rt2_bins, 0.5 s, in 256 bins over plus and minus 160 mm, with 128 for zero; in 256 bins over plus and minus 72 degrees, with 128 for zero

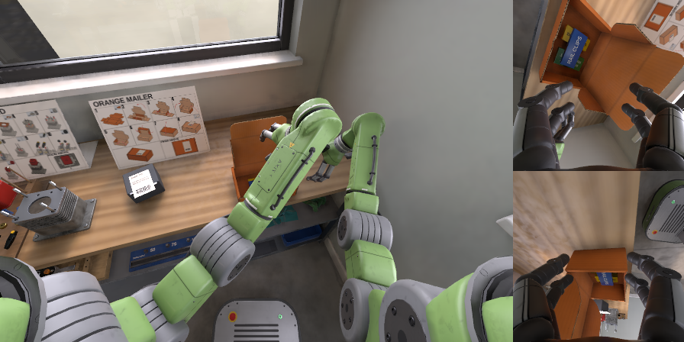R 595 -214 964, 11 45 -88, -99 -6 -16, 84, tips 18 -50 147, 18 50 147, -18 50 146, -18 -49 147. L 554 -69 1109, 53 20 -82, 58 62 53, 83, tips 18 53 147, 18 -46 147, -18 -46 147, -18 46 147. Base. Head 0 52. Camera 108 -2 1565, 62 0 -79, 0 -100 0

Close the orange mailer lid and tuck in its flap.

0 135 164 104 131 143 144 85 128 128 128 128 128 128 128 128 128 128 128 128 192 137 167 148 135 90 160 128 116 128 128 139 128 128 139 128 128 117 128 128 128 128 128 128
